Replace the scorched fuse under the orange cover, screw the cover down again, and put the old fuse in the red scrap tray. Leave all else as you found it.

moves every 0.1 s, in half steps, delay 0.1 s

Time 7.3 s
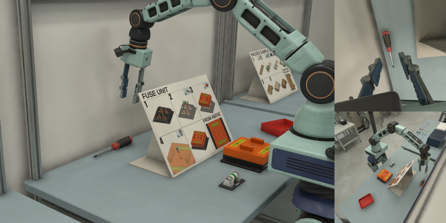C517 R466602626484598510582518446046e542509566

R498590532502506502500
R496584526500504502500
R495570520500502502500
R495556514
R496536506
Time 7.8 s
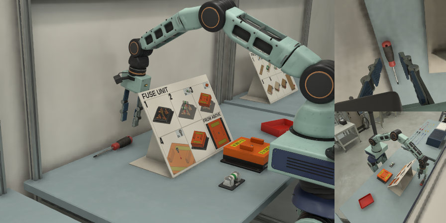C517 R465626634485598511580518443046e537524574

R496520502
R498508500
hold
hold
hold
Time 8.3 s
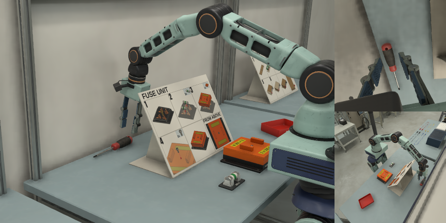C517 R464632635484598511580519443046e536527575

hold
R494512502502502498500
R490524503502504496500
R486540503502504496500
R485546507502504498500
R487546507502502498500
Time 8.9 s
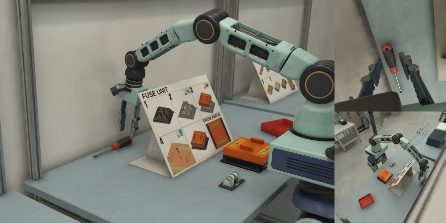C517 R462637635487598512579518441046e533533575

R491540507
R496532504
R498520504
R498510502
hold
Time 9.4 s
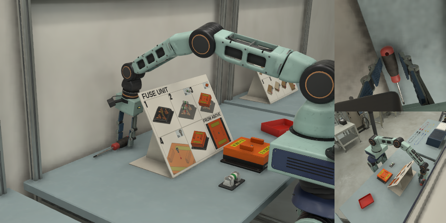C517 R460647637488598513579518441046e531542576

hold
R500498500500500500460
R500498500500500500460
R500500500500500500460
R500500500500500500461
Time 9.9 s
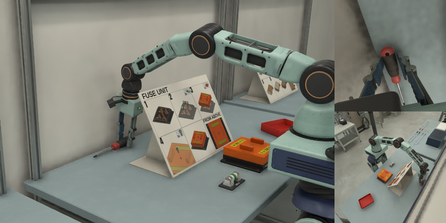C517 R460647637488598513578518441033e531543576

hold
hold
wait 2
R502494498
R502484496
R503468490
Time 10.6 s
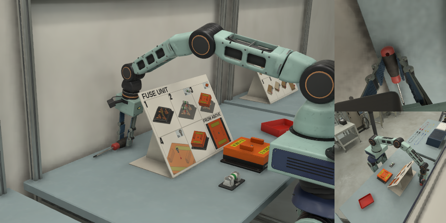C517 R460647637488598513578518441031e531542576

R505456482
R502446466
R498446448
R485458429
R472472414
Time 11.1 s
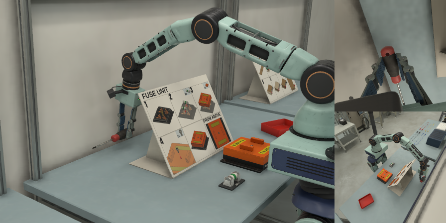C517 R461635629487598514578519441031e532529570

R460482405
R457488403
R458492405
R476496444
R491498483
